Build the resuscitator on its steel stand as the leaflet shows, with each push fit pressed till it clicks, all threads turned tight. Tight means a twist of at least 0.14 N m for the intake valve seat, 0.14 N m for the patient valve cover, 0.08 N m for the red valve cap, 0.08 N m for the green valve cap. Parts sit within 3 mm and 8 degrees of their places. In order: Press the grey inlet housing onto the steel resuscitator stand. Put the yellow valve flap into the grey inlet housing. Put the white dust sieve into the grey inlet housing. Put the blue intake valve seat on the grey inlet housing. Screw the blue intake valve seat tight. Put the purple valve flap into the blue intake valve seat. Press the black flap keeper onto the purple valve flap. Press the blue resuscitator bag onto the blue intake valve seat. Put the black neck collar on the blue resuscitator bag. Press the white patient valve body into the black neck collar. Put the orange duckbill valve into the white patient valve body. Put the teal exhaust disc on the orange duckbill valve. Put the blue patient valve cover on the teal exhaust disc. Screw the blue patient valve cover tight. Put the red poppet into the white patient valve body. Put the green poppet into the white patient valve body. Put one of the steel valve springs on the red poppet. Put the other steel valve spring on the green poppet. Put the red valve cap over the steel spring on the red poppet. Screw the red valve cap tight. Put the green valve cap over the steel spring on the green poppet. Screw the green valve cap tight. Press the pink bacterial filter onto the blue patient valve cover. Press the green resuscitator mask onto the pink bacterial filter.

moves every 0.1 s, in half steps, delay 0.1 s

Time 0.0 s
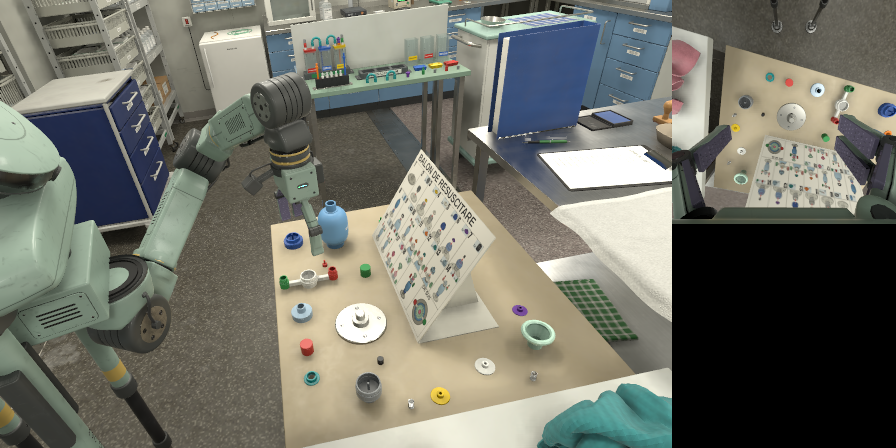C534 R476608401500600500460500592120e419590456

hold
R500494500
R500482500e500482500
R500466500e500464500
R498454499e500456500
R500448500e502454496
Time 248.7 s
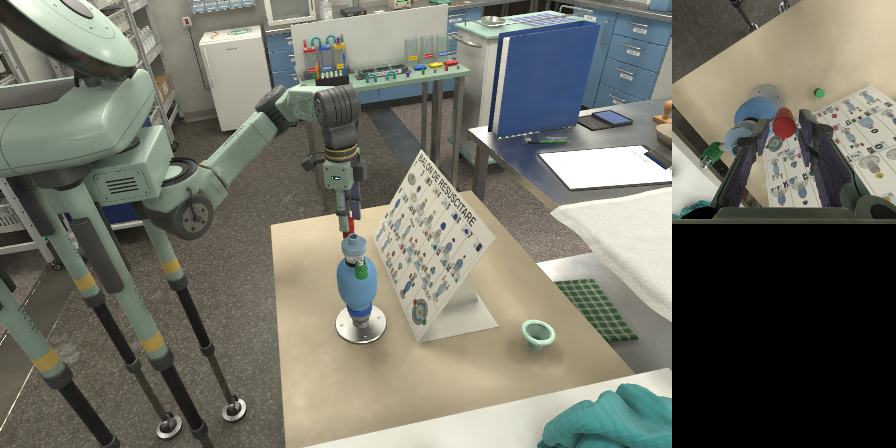C534 R496624435500600500512500599037e454583512

R500498500500386500500e492488501
R500500500498386500500e496496501
R500500500500384500500e500502502
R500500502500384500500e502506500
R500500500500388500500e498498500
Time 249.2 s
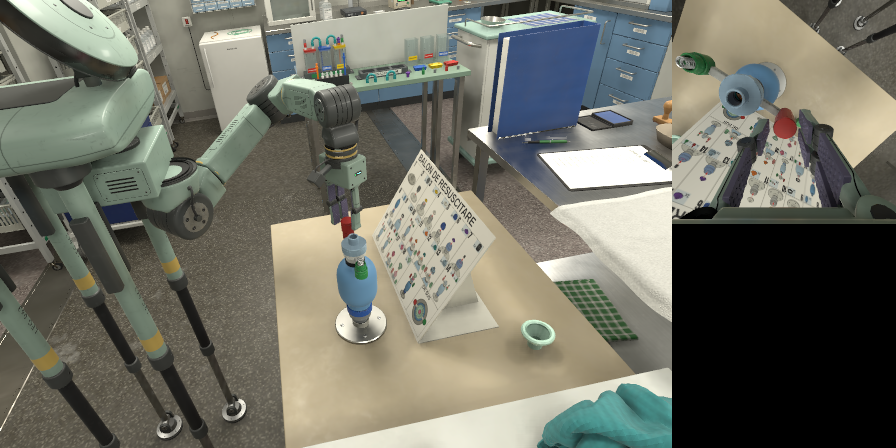C534 R496624435500600500418500557037e453581512

R500500500500384500500e500500500
R500500500500386500500e502504500
R500500502500386500500e498500502
R500500502500384500500e498498500
R500500500500386500500e502502500
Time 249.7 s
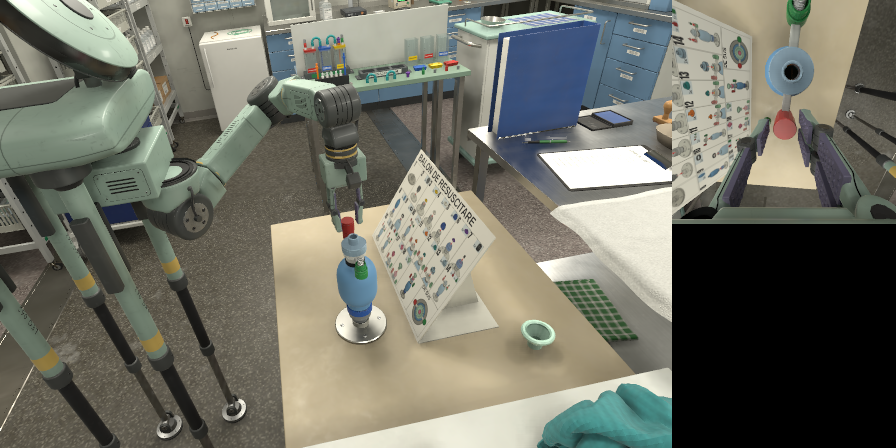C534 R496624435500600500407500463037e452581512

R500500500500384500500e502502500
R500500500500386500500e498496500
R498500500500386500500e500500500
R498500500500412500500e500500500
R500500500500458500500
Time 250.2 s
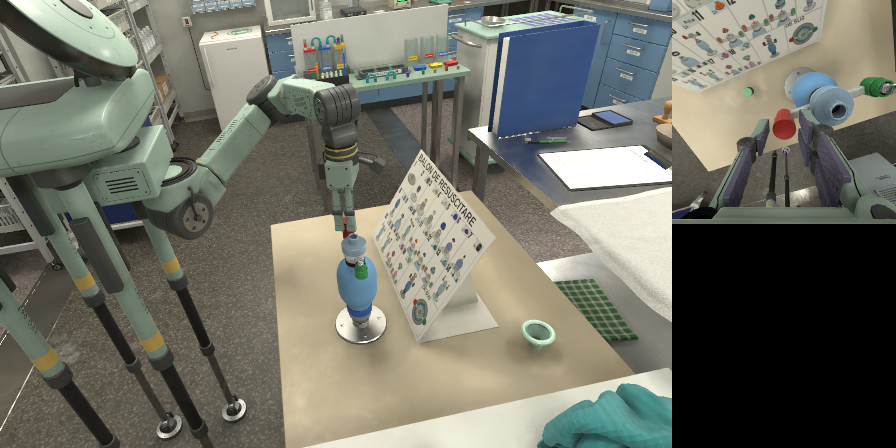C534 R496624435500600500490500401037e452581513

hold
hold
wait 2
R500502500
hold
hold
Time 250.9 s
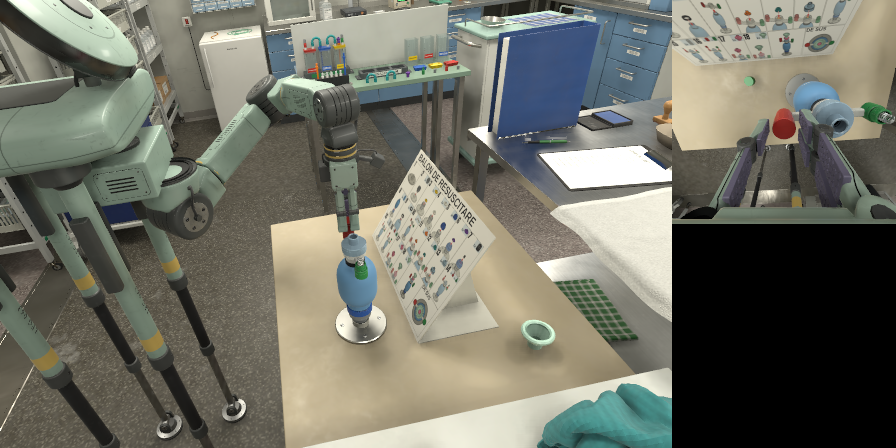C534 R496624435500600500508500400037e452581513

hold
R500500500500500500486
hold
hold
hold
hold
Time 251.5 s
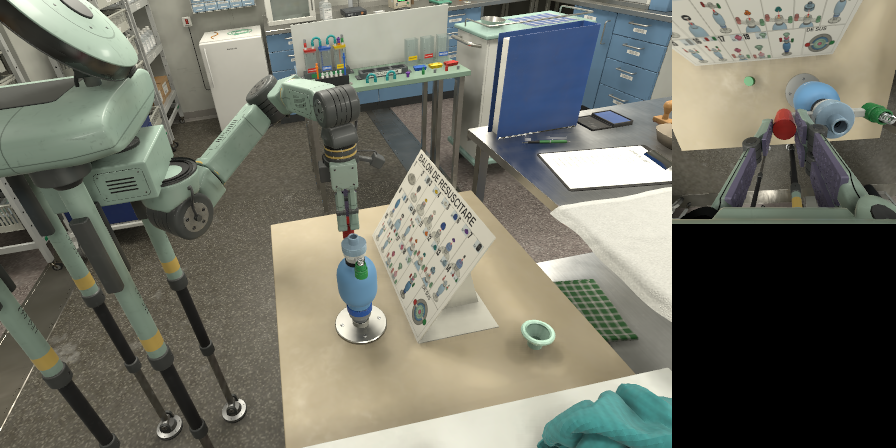C534 R496624435500600500508500400028e452581513

hold
R500500500500526500495
R500500500500572500500
R500500500500604500500
R500500500500612500500e523536498
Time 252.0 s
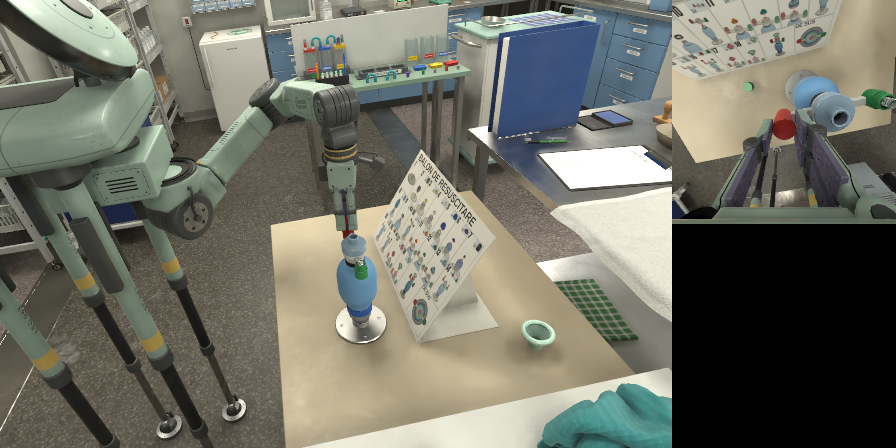C534 R496624435500600500482500402027e454584513

R500500500500616500500e511514496
R500500500500614500500e502502498
R500500500500614500500e502500498
R500500500500614500500e502502498
R500500500500616500500e501496496
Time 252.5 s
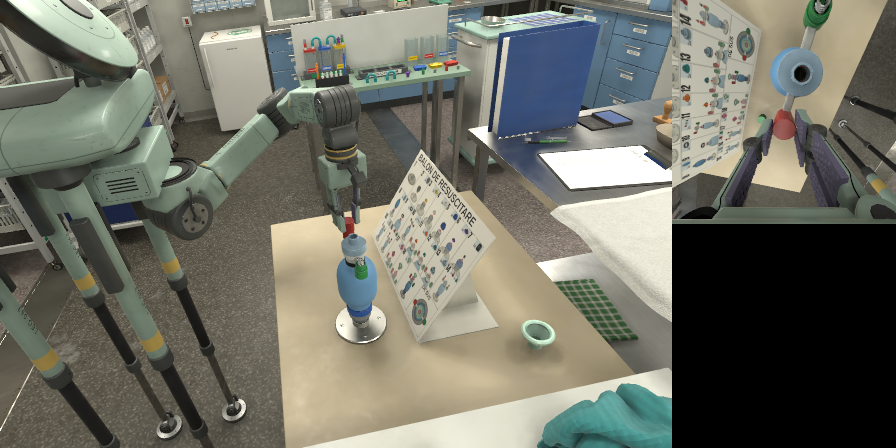C534 R496624435500600500405500468027e457589513

R500500498500614500500e502500498
R500500500500616500500e504504499
R500500500500616500500e498498500
R502500500500602500500e502504500
R502500498500578500500e500500500
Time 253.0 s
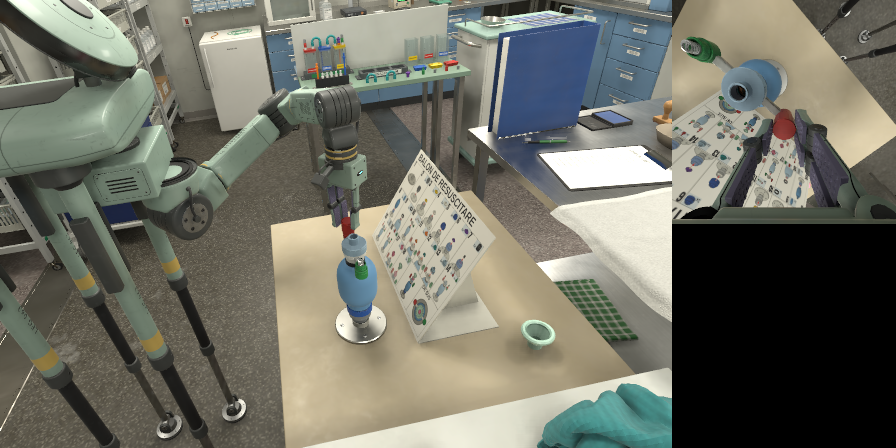C534 R496624435500600500429500570027e458589513

R500500498500564500500e496492501
R500500500500558498500
R502500500498556500500e500502502
R502500500498558500500e494492501
R500500498500558500500
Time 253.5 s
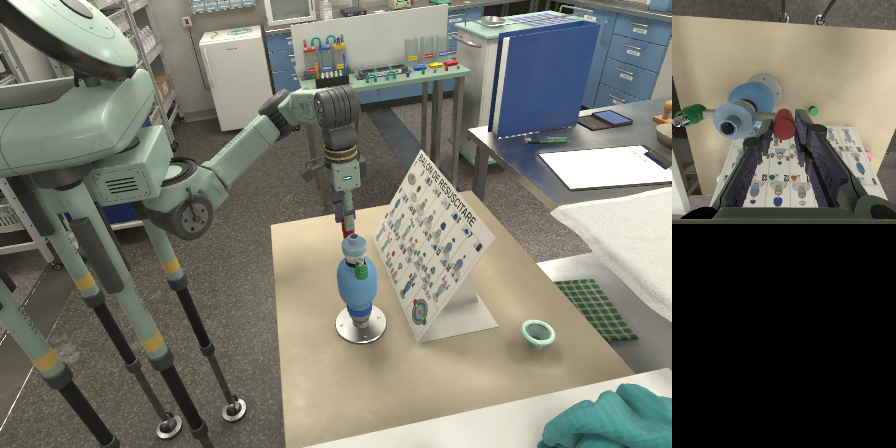C534 R496624435500600500484500599027e458590513

R500500498500558500500e502504500
R500500500500546500500e492486501
hold
hold
R502500500500502500500
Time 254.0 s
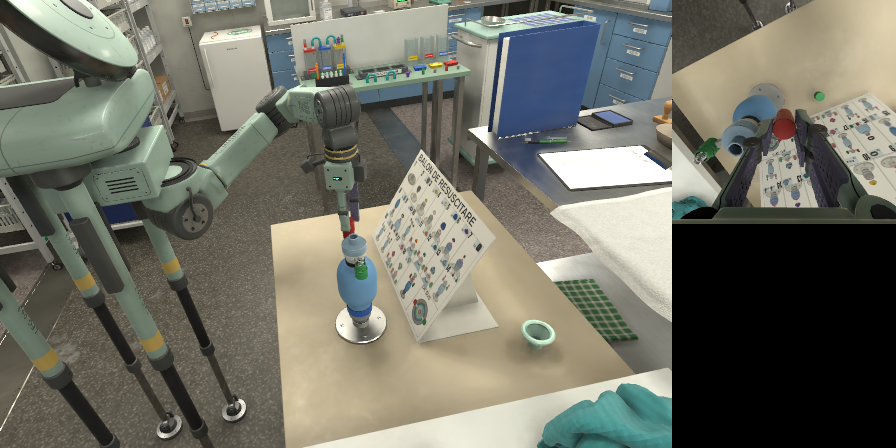C534 R496624435500600500525500597027e457588513

hold
hold
R500500498500502498513
hold
hold
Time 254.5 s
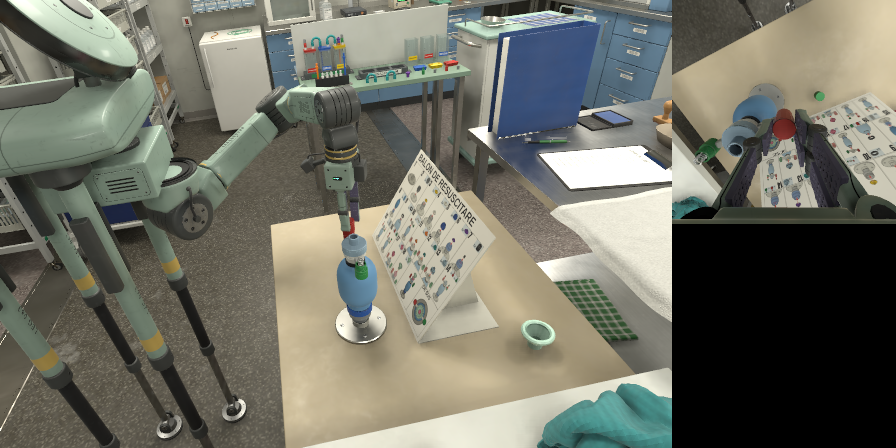C534 R496624435500600500526500597031e457588513

hold
hold
hold
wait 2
R500478502500492500512
R503456509500478500500
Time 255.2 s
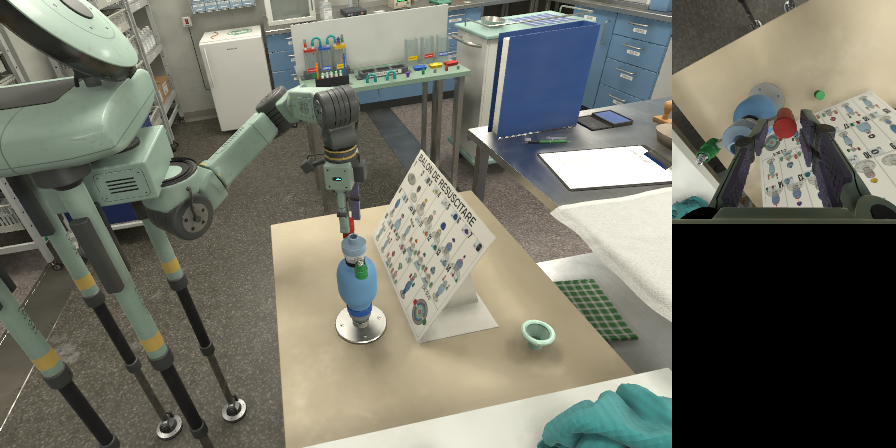C534 R496624435500600500526500597040e457588513

R512456539500448500500
R522476573500420502500e443468526
R528506594500406500500e433478537
R528534596500406500500e439494538
R523568577500406500500
